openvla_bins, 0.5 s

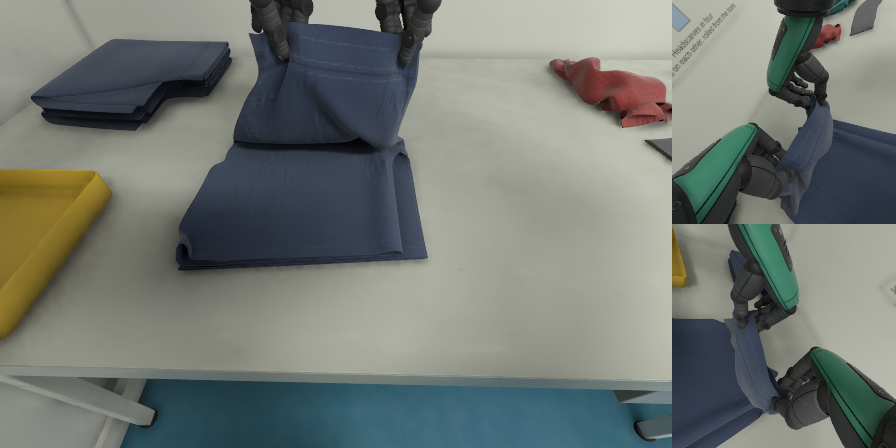R 68 -192 331, 4 69 72, -57 -58 58, 0, tips 18 33 123, 22 49 125, 5 45 125, -13 47 121, -28 49 110. L -53 -189 320, -4 68 73, -58 58 -57, 0, tips 17 -39 123, 23 -54 127, 2 -48 125, -13 -47 122, -27 -49 109. Base. Head 0 26. Camera 1072, 0 -66 -75

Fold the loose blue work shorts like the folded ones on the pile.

129 146 124 134 127 129 0 128 128 128 128 128 128 128 128 128 128 128 128 128 128 128 129 148 125 134 129 126 0 128 128 128 128 128 128 128 128 128 128 128 128 128 128 128 128 128 128 128 128
